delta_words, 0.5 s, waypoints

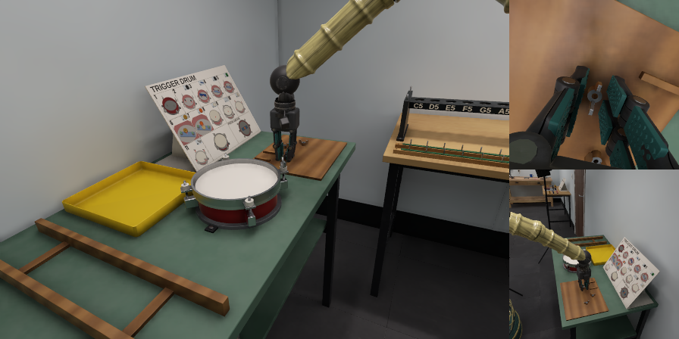R 76 398 920, -1 100 0, -92 -1 38, 24. Base. Camera 417, -3 44 90, 100 6 0

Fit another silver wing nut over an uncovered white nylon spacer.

R right 0 cw 1 close 24 B500500500
